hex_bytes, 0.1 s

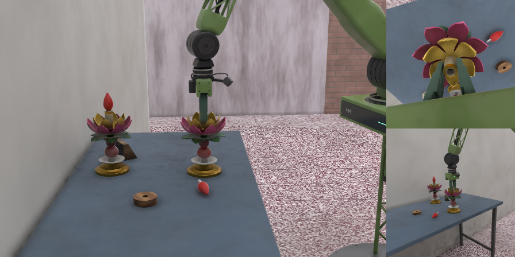R 26 396 1566, 0 100 0, 5 0 -100, 25. Base. Camera 1333, -1 26 97, 100 2 0

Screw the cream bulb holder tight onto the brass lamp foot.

7FE80181B8008008D8D36800800800
